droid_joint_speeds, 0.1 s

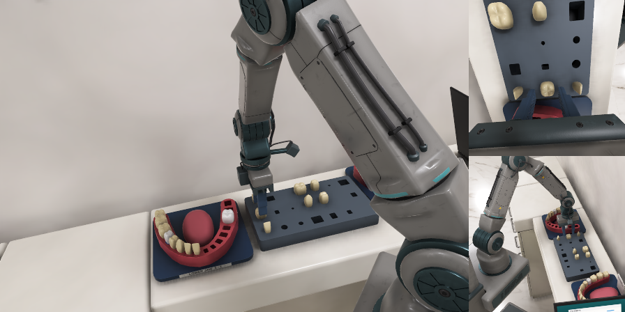R joints 2 33 -25 118 24 33 89, 466 -170 73, 0 0 -100, -73 68 0, 39. Torso joints 532. Base. Camera 78 379 627, 54 -66 -52, -81 -58 -11

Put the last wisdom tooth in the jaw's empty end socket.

[0.06, 0.13, 0.08, -0.03, 0.09, -0.10, -0.07, 0.64, 0.000, 0.000, 0.000, 0.00]
